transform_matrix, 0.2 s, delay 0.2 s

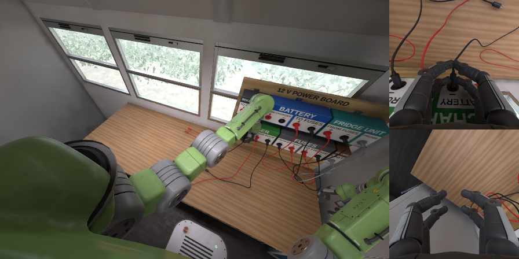R 422 -417 223, 0 0 -100, 76 64 0, 26, tips 19 -21 147, 18 21 147, -18 21 147, -18 -21 146. L 628 -48 214, 3 0 -100, -1 100 0, 0, tips 19 3 146, 18 -6 147, -18 -13 145, -18 9 145. Base. Camera 102 29 823, 59 26 -76, 40 -92 0
right matrix: -0.644 0.765 0.003 0.422 0.765 0.644 0.000 -0.417 -0.002 0.002 -1.000 0.223; gripper: 0.026; thumb: 0.019 -0.021 0.147; index: 0.018 0.021 0.147; middle: -0.018 0.021 0.147; ring: -0.018 -0.021 0.146
left matrix: -1.000 -0.012 0.025 0.628 -0.012 1.000 0.001 -0.048 -0.025 0.000 -1.000 0.214; gripper: 0.000; thumb: 0.019 0.003 0.146; index: 0.018 -0.006 0.147; middle: -0.018 -0.013 0.145; ring: -0.018 0.009 0.145
base: 0.000 0.000 0.000

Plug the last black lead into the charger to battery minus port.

right matrix: -0.645 0.765 0.001 0.423 0.765 0.645 -0.001 -0.417 -0.001 0.001 -1.000 0.222
left matrix: -0.998 -0.012 0.055 0.640 -0.012 1.000 -0.003 -0.047 -0.055 -0.004 -0.998 0.218; thumb: 0.018 -0.036 0.112; index: 0.018 0.047 0.093; middle: -0.018 0.039 0.100; ring: -0.018 -0.041 0.098
